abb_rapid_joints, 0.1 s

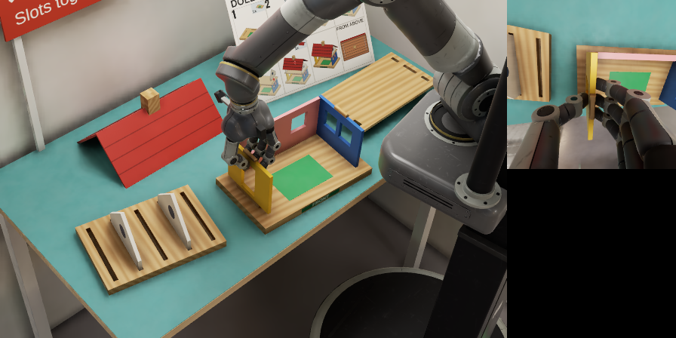R joints -60 33 -30 119 8 44 112, 435 232 149, -4 -11 -99, -27 -96 11, 3, tips 0 -15 175, 30 11 178, 0 11 178, -30 12 178. Torso joints 817. Camera -325 1272 1443, 41 -57 -72, -79 -61 3
MoveAbsJ [-59.8,33.5,-29.9,118.8,8.0,44.5,111.7], vmax, fine, tool0;
g_MoveTo 2.8;
Set_thumb [0.0,-14.9,175.3];
Set_index [30.3,10.7,178.0];
Set_middle [0.0,11.1,177.7];
Set_ring [-30.3,11.6,177.6];
Set_torso [817.2];

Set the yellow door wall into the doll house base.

MoveAbsJ [-59.3,34.3,-29.4,118.9,8.9,43.4,111.5], vmax, fine, tool0;
g_MoveTo 0.0;
Set_thumb [0.0,10.3,161.9];
Set_index [30.3,-3.0,171.4];
Set_middle [0.0,-1.7,172.0];
Set_ring [-30.3,-0.5,171.9];
